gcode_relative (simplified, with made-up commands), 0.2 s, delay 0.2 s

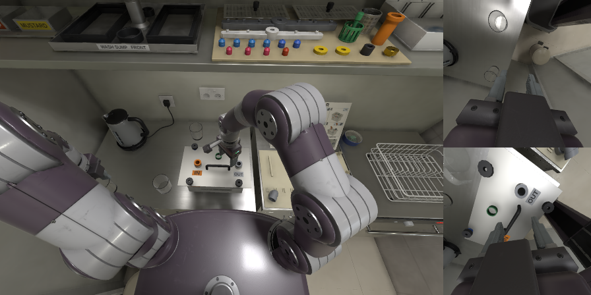R 382 -12 272, 0 1 -100, -77 -64 -1, 60. L 216 402 361, 1 0 -100, -99 -16 -1, 44. Base. Camera 12 4 906, 55 2 -83, 3 -100 0

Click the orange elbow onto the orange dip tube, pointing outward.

T1 G91 G1 X-6.8 Y-46.2 Z-11.6 A0.0 B-0.1 C-2.2 S60.3
